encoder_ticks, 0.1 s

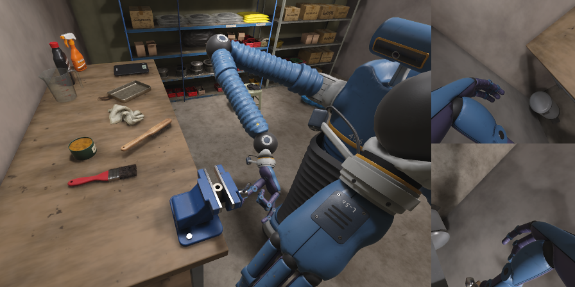R joints -56 137 55 132 23 -27 -17, 666 -21 876, 92 24 -32, -37 82 -43, 50, tips 14 1 145, 15 97 142, 7 35 80, -9 32 71. L joints 104 31 -54 84 60 -103 41, 855 191 1191, 0 0 -100, -100 0 0, 116, tips 15 27 139, 23 -111 142, 6 -111 142, -10 -112 137. Torso joints 221. Camera 1007 223 1506, -45 -61 -66, -82 57 3
1414,3612,2678,3549,2310,1739,1858,50,14,1,145,15,97,142,7,35,80,-9,32,71,3231,2399,1434,3006,2729,876,2513,116,15,27,139,23,-111,142,6,-111,142,-10,-112,137,221

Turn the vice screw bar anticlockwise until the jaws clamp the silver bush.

1414,3598,2676,3551,2308,1745,1859,75,21,-25,137,15,97,142,7,35,80,-9,32,71,3231,2399,1435,3007,2729,876,2513,116,15,27,139,23,-111,142,6,-111,142,-10,-112,137,221
